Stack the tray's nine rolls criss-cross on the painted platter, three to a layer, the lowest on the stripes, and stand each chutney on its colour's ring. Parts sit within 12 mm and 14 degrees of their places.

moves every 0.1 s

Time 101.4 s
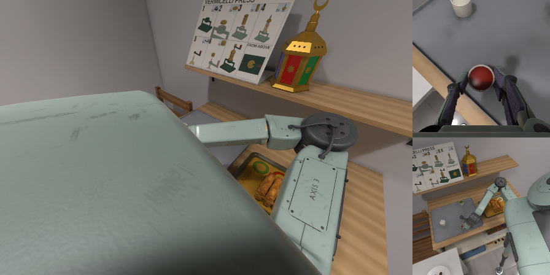C543 R477620354501585553600500497051e565555309 E558542

R500491500
R502481500
R512472500500502500500
R525468499500504500500
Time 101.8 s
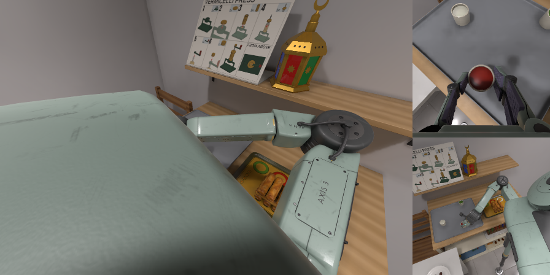C543 R481610354502585553600500495051e567551306 E558542

R539476498500506500500
R548489498500507500500
R553497498500507500500
R553500497500508500500
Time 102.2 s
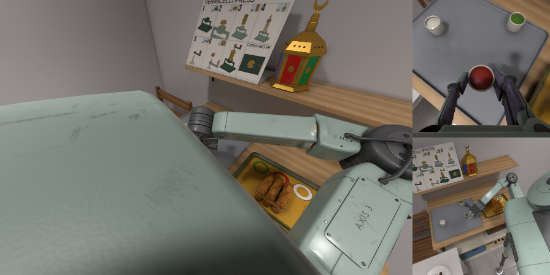C543 R502606353507585552599501485051e581550291 E558542

R554501495500508499500
R552501493500508499500
R552500490500508500500
R552500488500508500500
